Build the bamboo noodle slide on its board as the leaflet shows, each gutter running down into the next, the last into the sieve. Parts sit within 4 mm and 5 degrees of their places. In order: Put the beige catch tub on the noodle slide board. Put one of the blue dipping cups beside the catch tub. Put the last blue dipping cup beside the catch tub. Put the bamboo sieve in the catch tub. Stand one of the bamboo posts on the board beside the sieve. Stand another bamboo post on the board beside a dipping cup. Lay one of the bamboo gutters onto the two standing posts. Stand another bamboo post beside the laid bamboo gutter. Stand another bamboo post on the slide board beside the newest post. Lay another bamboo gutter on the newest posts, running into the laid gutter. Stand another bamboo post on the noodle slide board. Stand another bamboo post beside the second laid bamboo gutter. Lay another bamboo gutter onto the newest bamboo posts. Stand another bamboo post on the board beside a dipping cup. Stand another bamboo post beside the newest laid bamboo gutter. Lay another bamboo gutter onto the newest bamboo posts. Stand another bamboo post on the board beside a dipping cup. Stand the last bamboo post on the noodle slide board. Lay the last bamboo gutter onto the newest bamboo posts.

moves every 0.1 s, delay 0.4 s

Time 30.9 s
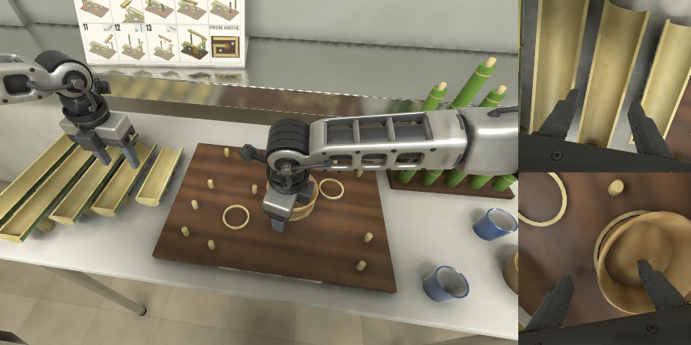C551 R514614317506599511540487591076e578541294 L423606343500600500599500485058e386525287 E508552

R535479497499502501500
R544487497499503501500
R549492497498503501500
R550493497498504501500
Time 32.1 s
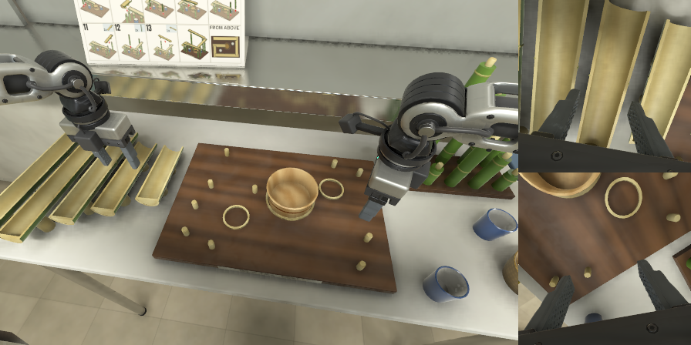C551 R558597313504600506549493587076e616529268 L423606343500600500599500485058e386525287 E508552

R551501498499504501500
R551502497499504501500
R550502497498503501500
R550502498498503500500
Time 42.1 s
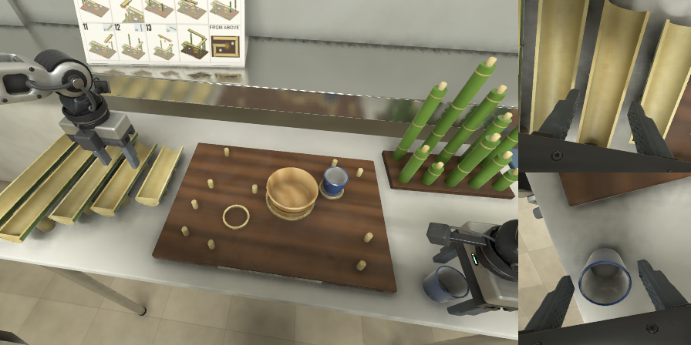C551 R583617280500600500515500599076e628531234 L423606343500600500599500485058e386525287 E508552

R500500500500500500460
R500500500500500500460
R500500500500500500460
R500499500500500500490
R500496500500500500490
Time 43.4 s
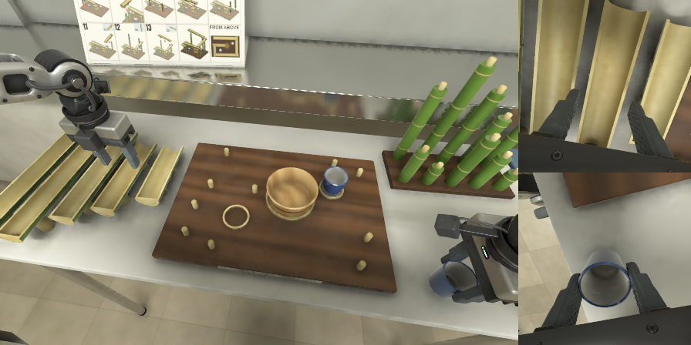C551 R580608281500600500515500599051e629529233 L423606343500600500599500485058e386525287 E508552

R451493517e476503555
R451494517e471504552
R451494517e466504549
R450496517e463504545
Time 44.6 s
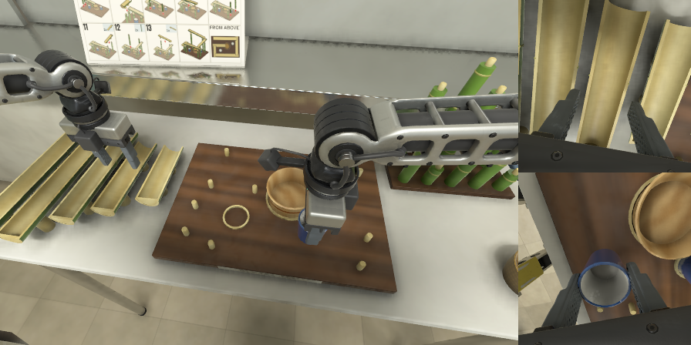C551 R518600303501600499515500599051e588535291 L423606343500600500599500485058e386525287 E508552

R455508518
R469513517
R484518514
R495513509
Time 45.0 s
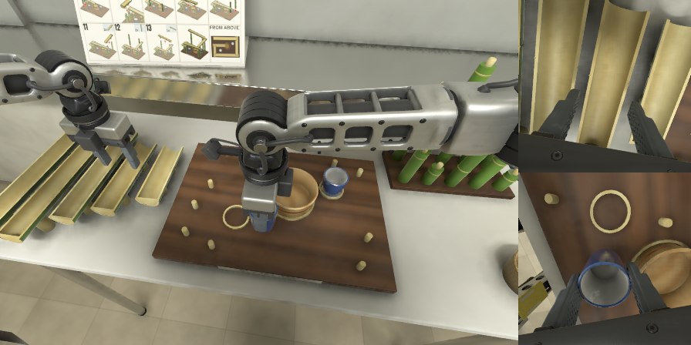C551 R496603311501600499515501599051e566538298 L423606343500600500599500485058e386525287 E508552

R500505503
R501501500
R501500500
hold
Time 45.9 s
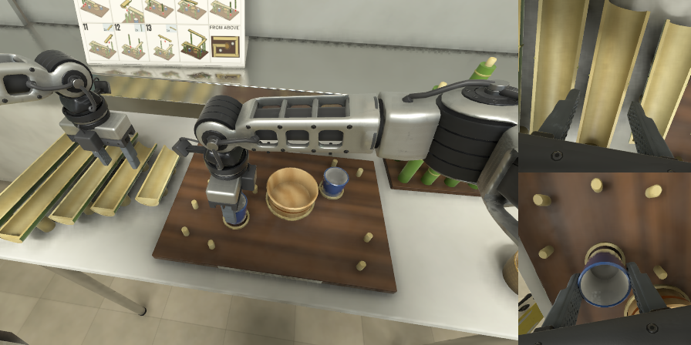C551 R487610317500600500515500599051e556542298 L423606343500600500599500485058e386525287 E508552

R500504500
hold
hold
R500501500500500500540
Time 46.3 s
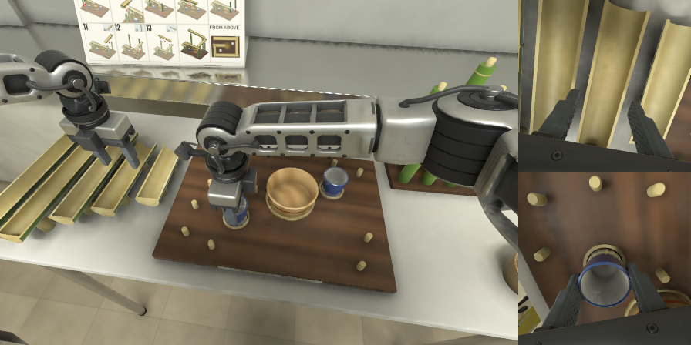C551 R487612317500600500515500599051e555543298 L423606343500600500599500485058e386525287 E508552

R500501500500500500540
R500501500500500500540
R500500500500500500525
hold
hold
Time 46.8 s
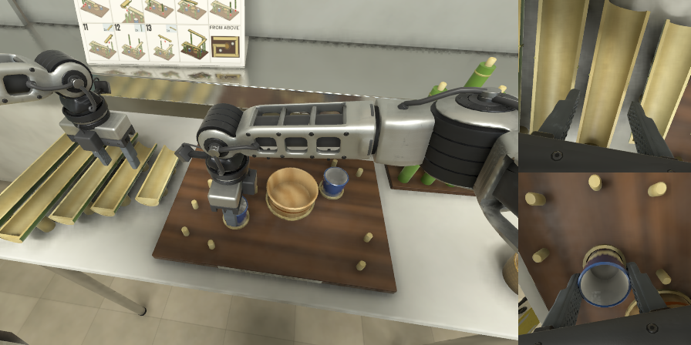C551 R487613317500600500515500599069e555543298 L423606343500600500599500485058e386525287 E508552

hold
R500496500
R500492500
R500485501
R502479500
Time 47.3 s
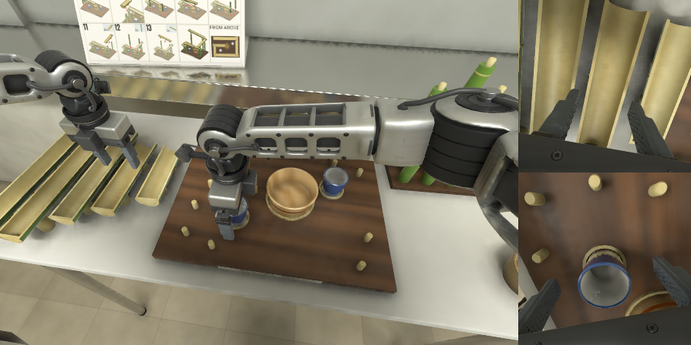C551 R487613317500600500515500599110e555543298 L423606343500600500599500485058e386525287 E508552

R516476496500502500500
R531477493500504500500
R544484490500504500500
R550490489500505500500
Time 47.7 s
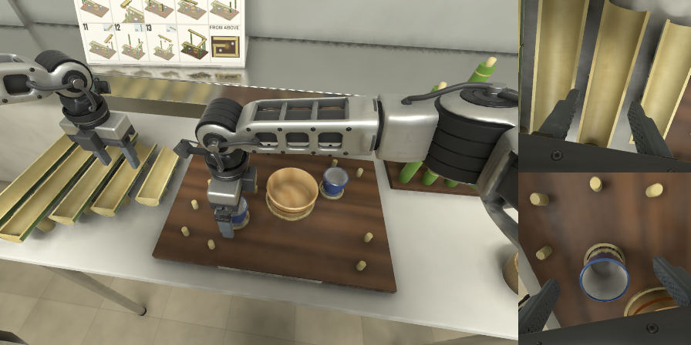C551 R487608317500600500515500599110e556540298 L423606343500600500599500485058e386525287 E508552

R553493488499506500500
R553494487499506500500
R553494487499506500500
R553495488499506500500
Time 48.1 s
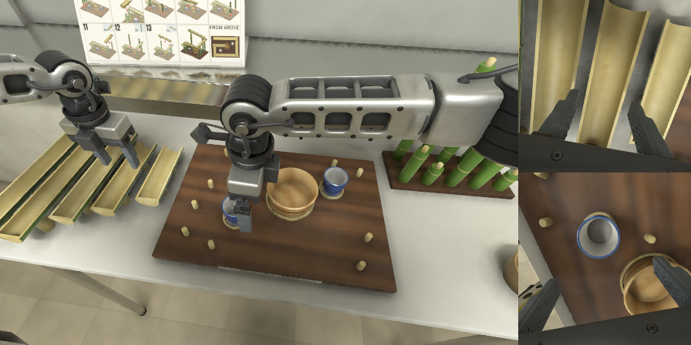C551 R502599313500600501520499598110e575535296 L423606343500600500599500485058e386525287 E508552

R554495488500506499500
R554496487500505499500
R554497487499505500500
R553497488499506500500e536492457
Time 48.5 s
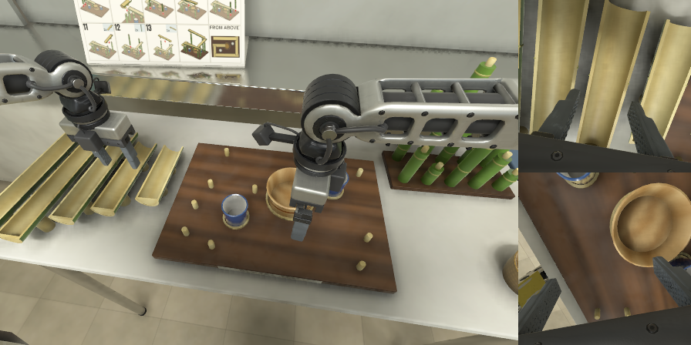C551 R526596308499600500529500596110e597533286 L423606343500600500599500485058e386525287 E508552

R553498488500506499500e533490454
R553499488500506499500
R554500488499506500500
R554501488499506500500
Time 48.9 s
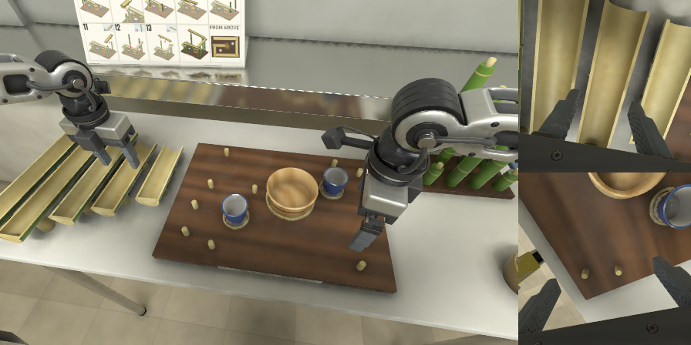C551 R549595302499600500537500593110e616530268 L423606343500600500599500485058e386525287 E508552

R553503488500506499500
R553503488500505499500
R554503487500505500500
R554504487500506500500
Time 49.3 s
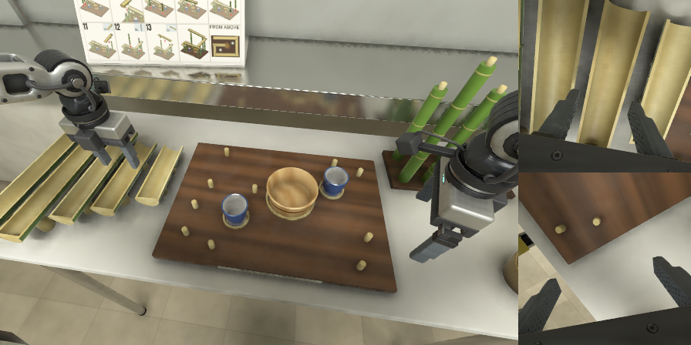C551 R573594296499600500546500589110e626528245 L423606343500600500599500485058e386525287 E508552

R553504488500506499500
R553504488500506499500
R553506488500506500500
R549509489500505500500
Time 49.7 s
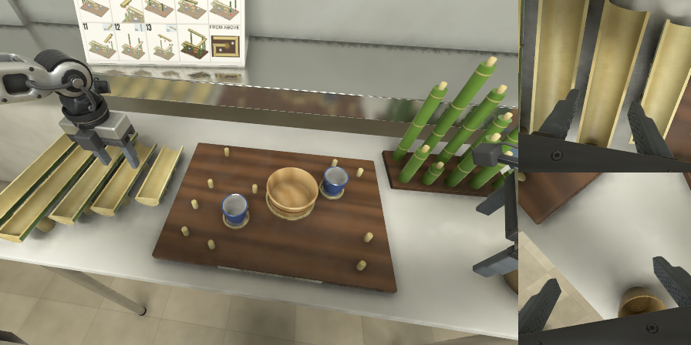C551 R597595291499600500553500585110e629527225 L423606343500600500599500485058e386525287 E508552

R534518492499504499500
R517524496
R506517499
hold
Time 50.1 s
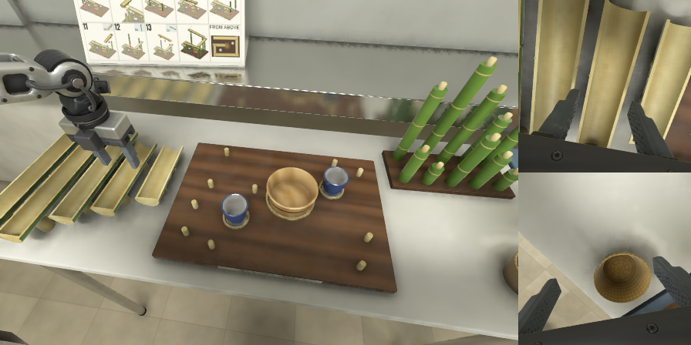C551 R620598285499600500560500580110e628525215 L423606343500600500599500485058e386525287 E508552

hold
R500500500
R500502500
R500510500501500500500
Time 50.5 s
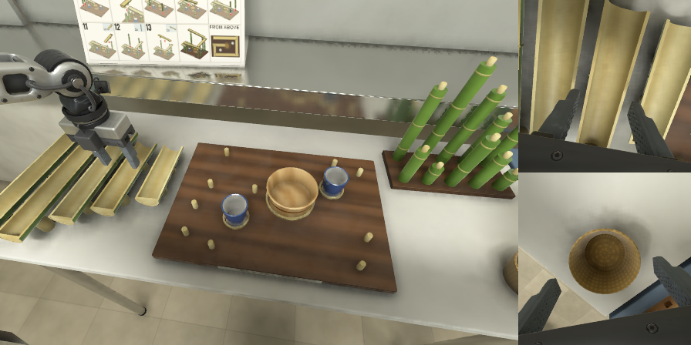C551 R627605283500600499562500578110e628526216 L423606343500600500599500485058e386525287 E508552

R499518501
R499520501
R500517500
R500510500
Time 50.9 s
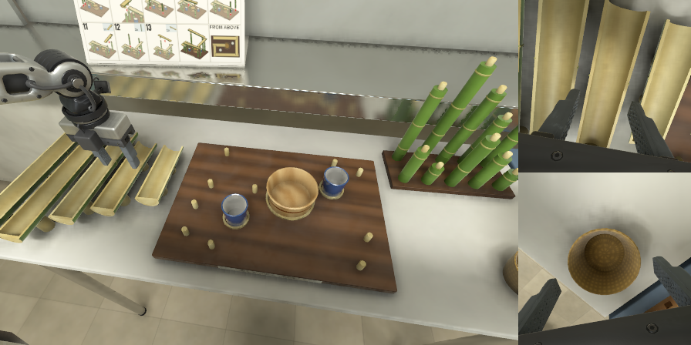C551 R627607283500600500562500578110e629526216 L423606343500600500599500485058e386525287 E508552

hold
hold
hold
R500499500500500501460
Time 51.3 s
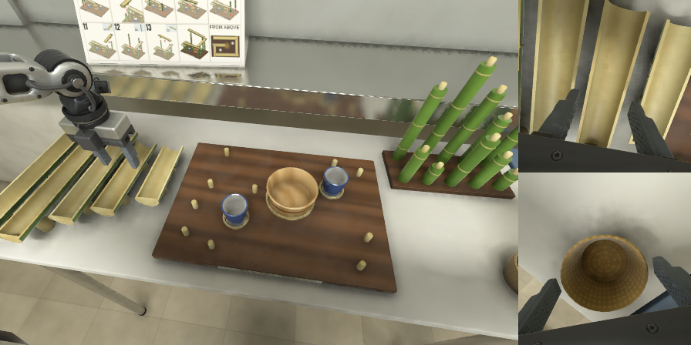C551 R627614283500600500562500578110e629527219 L423606343500600500599500485058e386525287 E508552

R500500500500500501460
R500500500500501500460
R500500500500500500490
R500498500500500500490
R500495500500500500490
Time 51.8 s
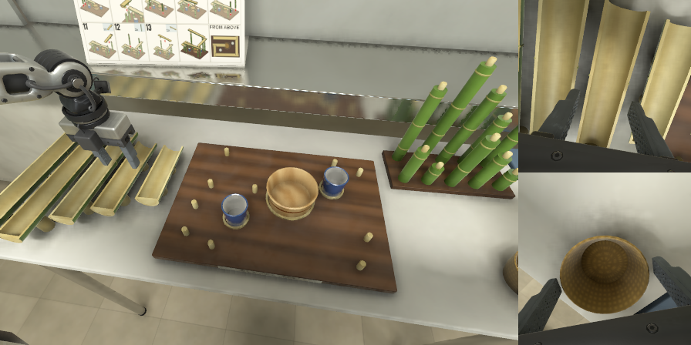C551 R627614284499600500562500578095e629527219 L423606343500600500599500485058e386525287 E508552

R500489500
R500482500
R493477503
R480475508
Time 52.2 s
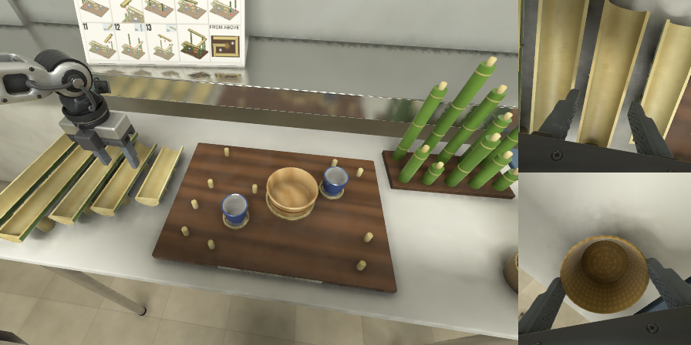C551 R627613283500600500563500578095e629527218 L423606343500600500599500485058e386525287 E508552

R468479513
R458485517
R453488519
R451490520e501501533
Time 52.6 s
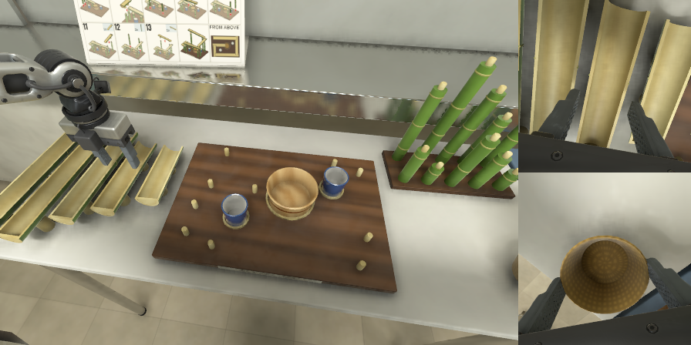C551 R624605285500600501562500578095e629526217 L423606343500600500599500485058e386525287 E508552

R451490520e499499538
R451490520
R451491519
R451492519
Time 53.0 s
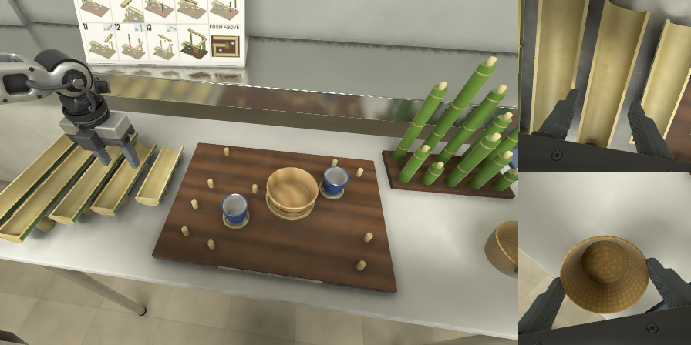C551 R606598292500600500562500578095e629527228 L423606343500600500599500485058e386525287 E508552

R451493520
R451494520500500500500
R451495520e477499547
R451496520e474497545
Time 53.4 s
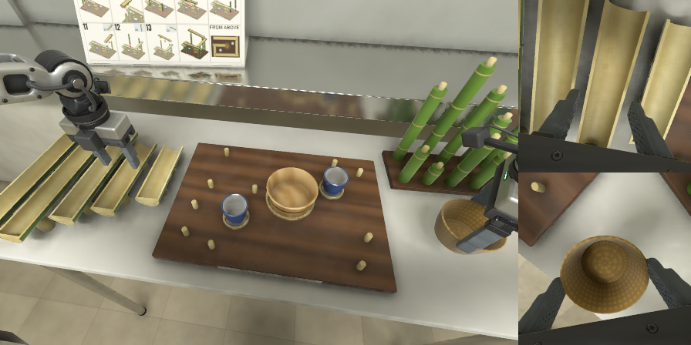C551 R584594301500600500562500578095e626528246 L423606343500600500599500485058e386525287 E508552

R451497520
R451498520
R451499520
R451499520
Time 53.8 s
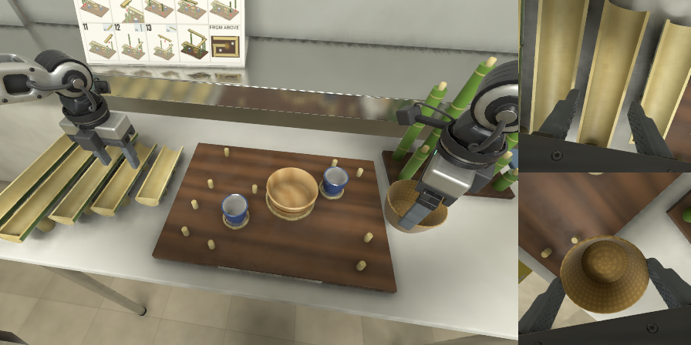C551 R563592310500600500562500578095e616527267 L423606343500600500599500485058e386525287 E508552

R450499520
R450499519
R457504517
R468513513
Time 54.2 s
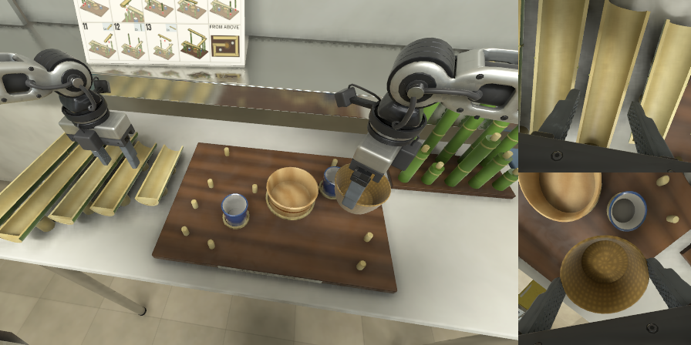C551 R541591319500600500562500578095e600528284 L423606343500600500599500485058e386525287 E508552

R480515508
hold
R499501501
hold
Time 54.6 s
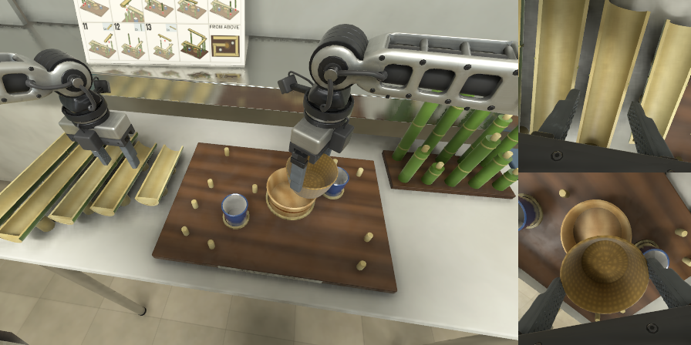C551 R521592327500600500563500578095e583531294 L423606343500600500599500485058e386525287 E508552

hold
R501507501
R501514501
R500519501
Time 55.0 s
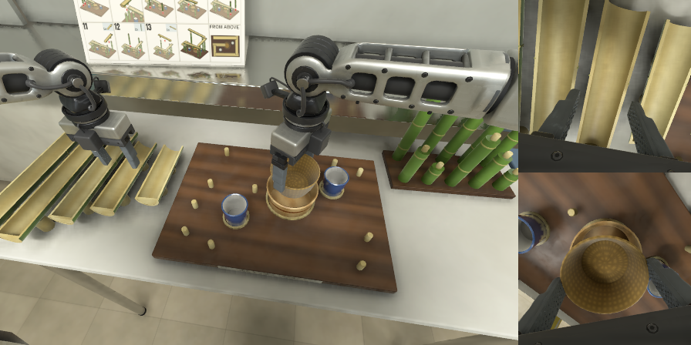C551 R517595328500600500562500578095e581532295 L423606343500600500599500485058e386525287 E508552

R500520501
R500519500
R500515500
R501511500
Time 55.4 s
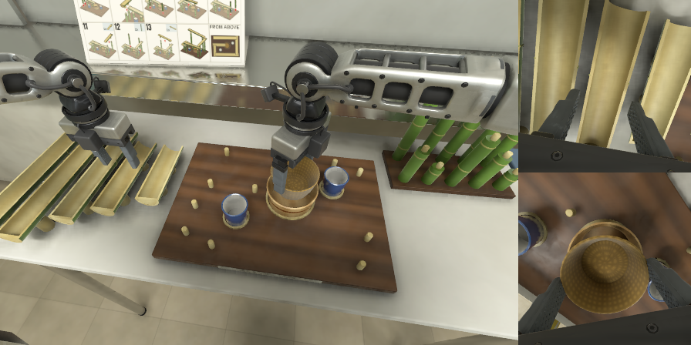C551 R518599329500600500562500578095e580534295 L423606343500600500599500485058e386525287 E508552

R501507500
R500503500
hold
hold
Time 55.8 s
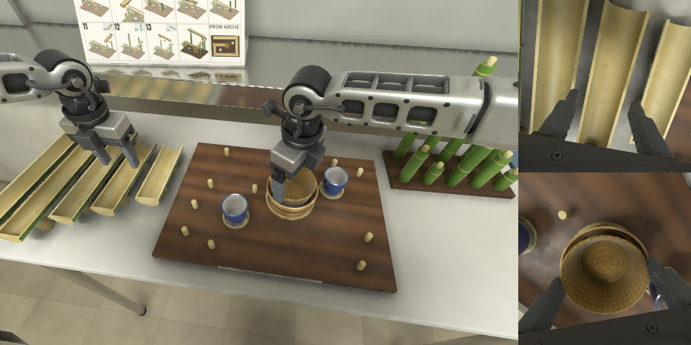C551 R518607329500600500562500578095e579538294 L423606343500600500599500485058e386525287 E508552

hold
R500501500500500500515
hold
hold
hold
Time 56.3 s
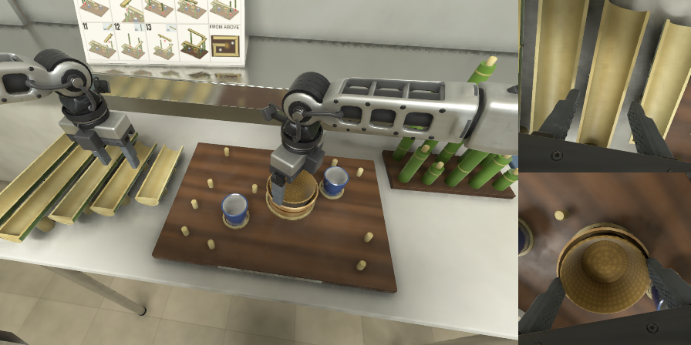C551 R518608329500600500562500578095e579538294 L423606343500600500599500485058e386525287 E508552

R500498500
R500494500
R500488500
R500482500
R510481498501501501500
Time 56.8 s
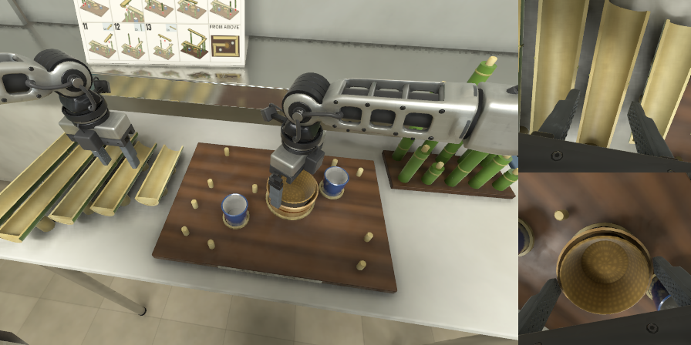C551 R518608329500600500562500578110e579538294 L423606343500600500599500485058e386525287 E508552

R527485494502503503500
R542490490504505505500e548491477
R549496489505506506500
R550500488505507506500
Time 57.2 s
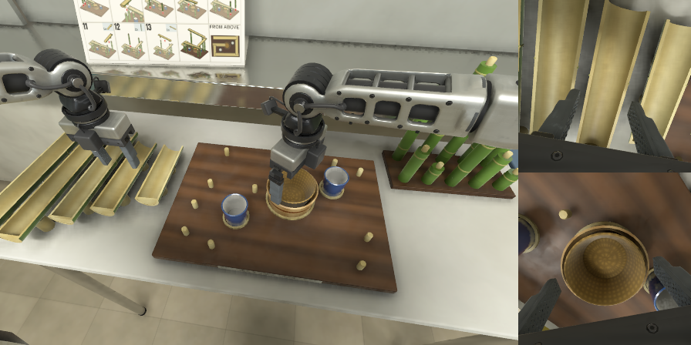C551 R518602329500600501562500578110e582535294 L423606343500600500599500485058e386525287 E508552

R551501488505507506500
R551501489505507506500
R552501490505506505500
R552500492506506505500
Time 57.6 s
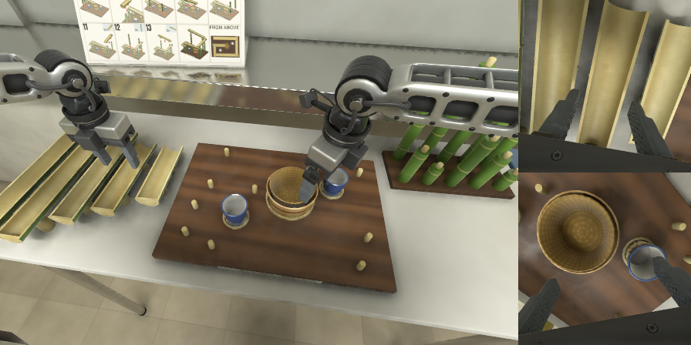C551 R536599324492599508569500573110e604533281 L423606343500600500599500485058e386525287 E508552

R552500493506507505500
R553500495506507505500
R553501497506507505500
R553500500507507505500
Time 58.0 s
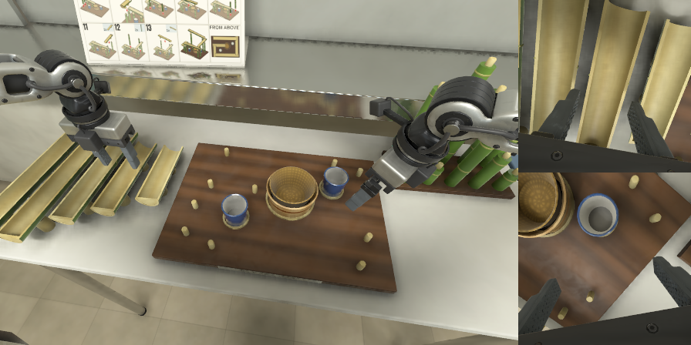C551 R559599320485597517576500566110e621533259 L423606343500600500599500485058e386525287 E508552

R554500501507506505500
R554500503507506504500
R554500505507507504500
R554499507507507504500
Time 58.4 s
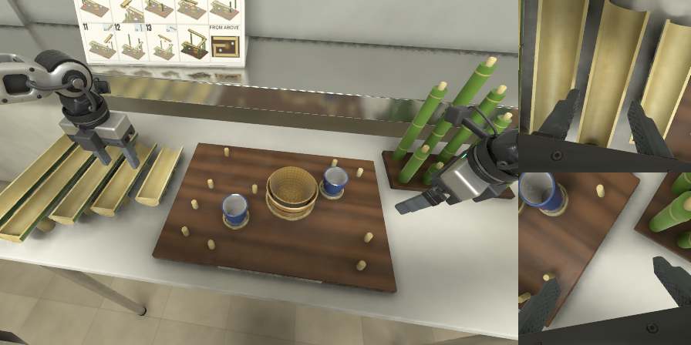C551 R583599318480594528582500557110e628531238 L423606343500600500599500485058e386525287 E508552

R554499508507507504500
R553500508507507503500
R554499509508507503500
R554500510508506503500
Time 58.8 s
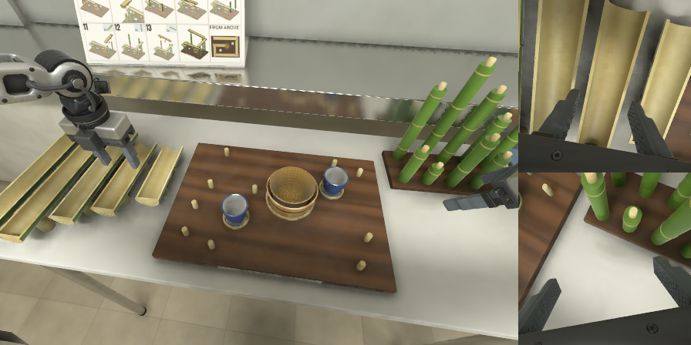C551 R606599319477588541587501549110e629529228 L423606343500600500599500485058e386525287 E508552

R553501511508506503500
R541507513506505502500e498506517
R522516517504504501500e497508524
R507516516
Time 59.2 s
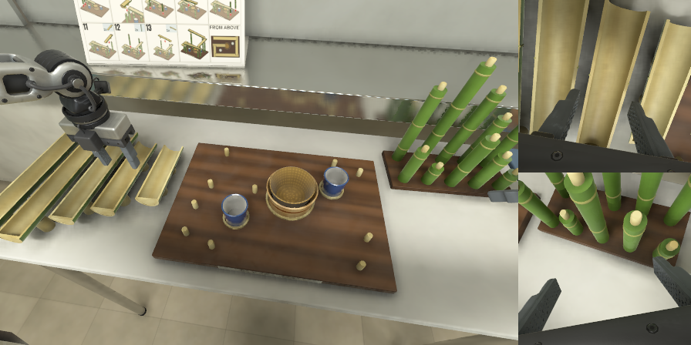C551 R630599323477582553592501539110e629530228 L423606343500600500599500485058e386525287 E508552

R501509507
R500502501
hold
hold
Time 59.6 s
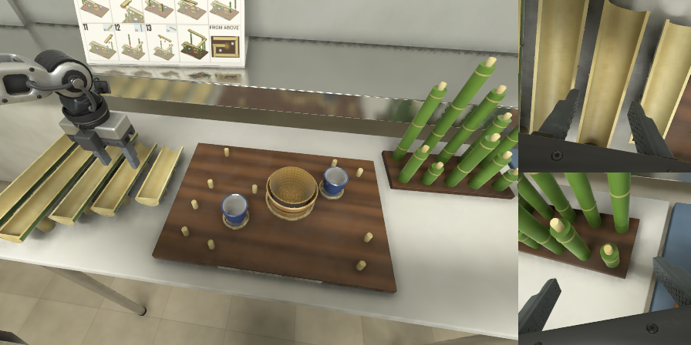C551 R645603329478577561594501533110e628534236 L423606343500600500599500485058e386525287 E508552

R500500500500500500460
R500500500500500500460
R500500500500500500460
R500500500500500500470
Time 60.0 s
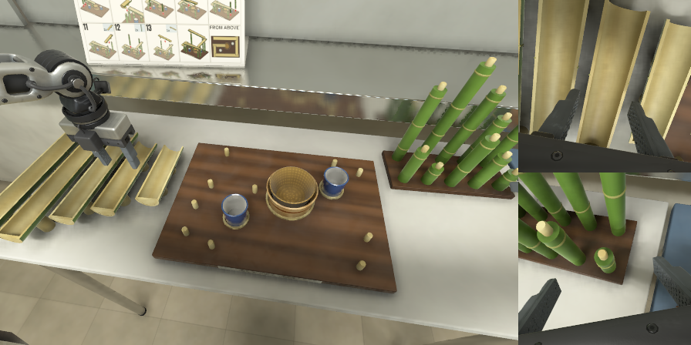C551 R645604330479577561594500533110e628534237 L423606343500600500599500485058e386525287 E508552

hold
hold
R499504503
R497510509
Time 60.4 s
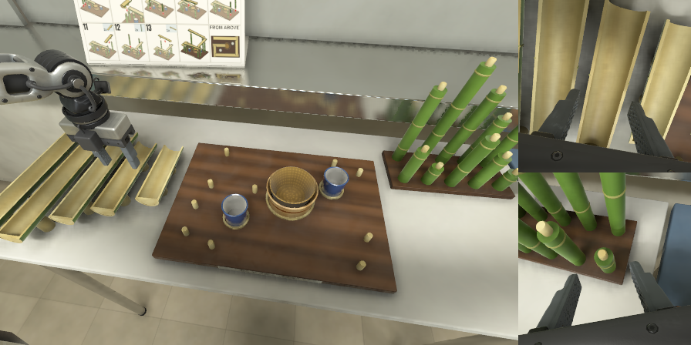C551 R645604330479577561594500533043e628534237 L423606343500600500599500485058e386525287 E508552

R496515514
R495518516500500499500
R495518514
R496515512
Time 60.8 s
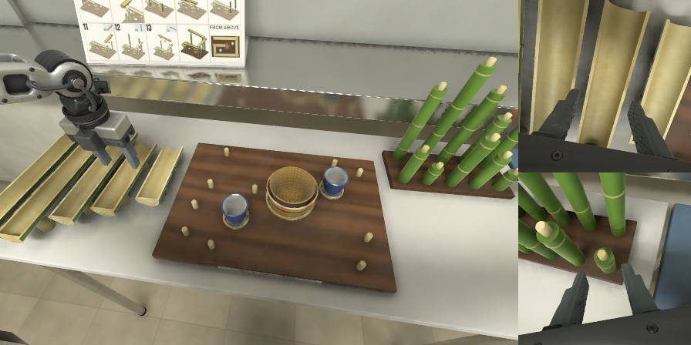C551 R645605331479577561594500533040e627535239 L423606343500600500599500485058e386525287 E508552

R497510509
hold
hold
hold
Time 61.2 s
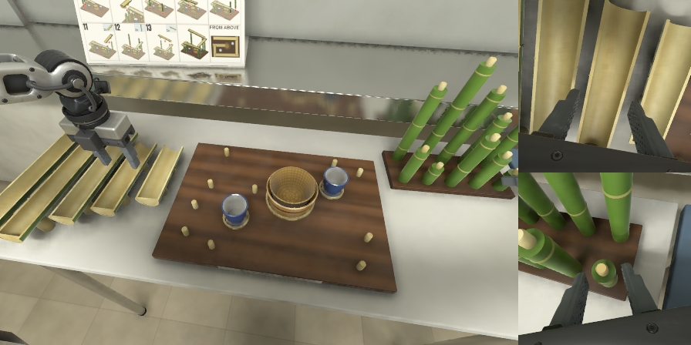C551 R643613337479577561594500533040e624540247 L423606343500600500599500485058e386525287 E508552

hold
R500501500500500500460
hold
R500500500
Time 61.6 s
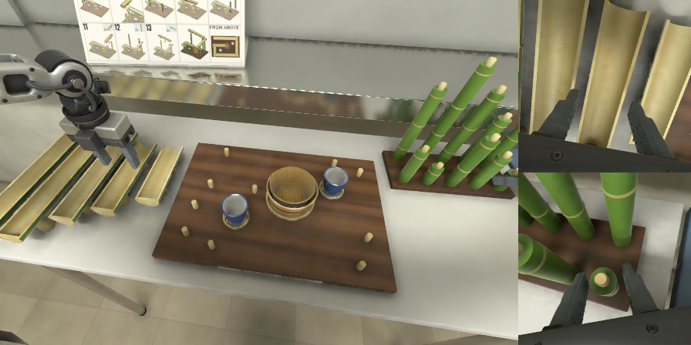C551 R642615339479577561594500533040e624541248 L423606343500600500599500485058e386525287 E508552

hold
R500498500
R500495500
R500489500
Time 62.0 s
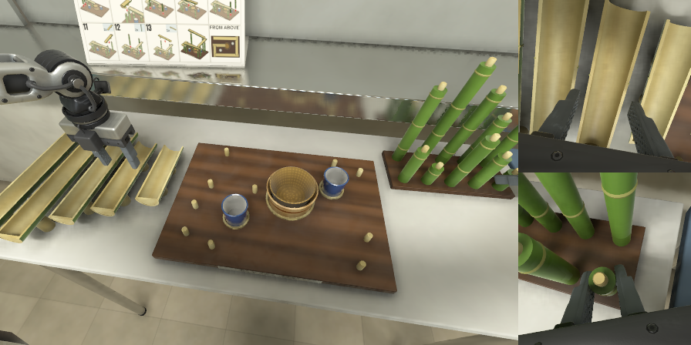C551 R642615339479577561594500533025e624541248 L423606343500600500599500485058e386525287 E508552

R500482500
R501472500500499500500
R500462500500497500500
R499454499500495501500
R498449499500493501500
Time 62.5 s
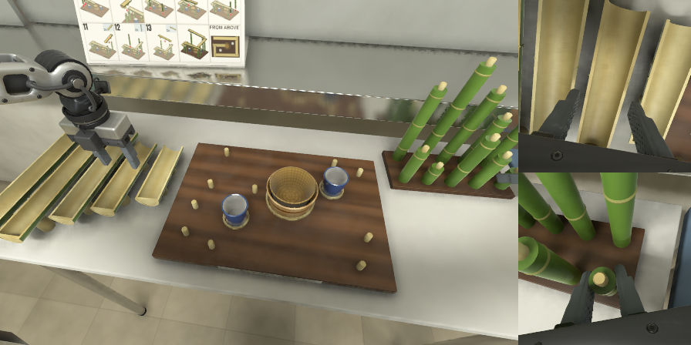C551 R642611339479577561594499533025e625538246 L423606343500600500599500485058e386525287 E508552

R498447500500492500500
R497447500500492500500
R488451499500491500500
R475458499500489500500
